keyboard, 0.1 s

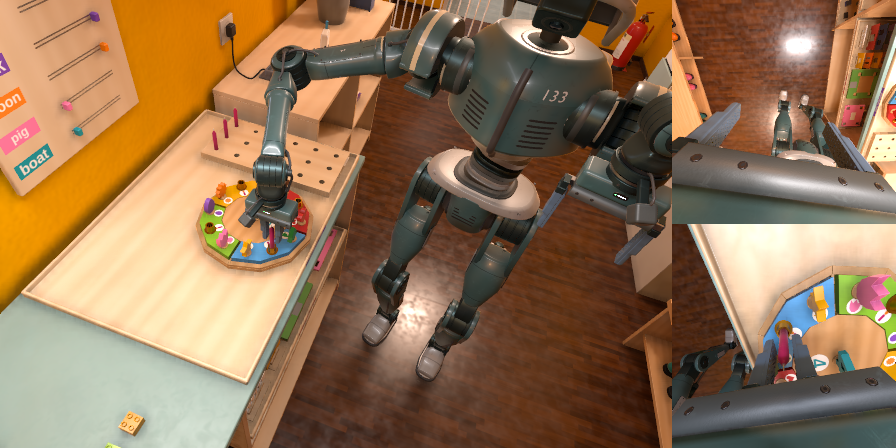R -76 812 669, 0 100 1, -95 0 32, 22. L 429 474 426, 0 100 0, -83 0 55, 110. Base. Camera 911, 7 75 66, 100 -10 0

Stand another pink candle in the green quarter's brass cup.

R> r7
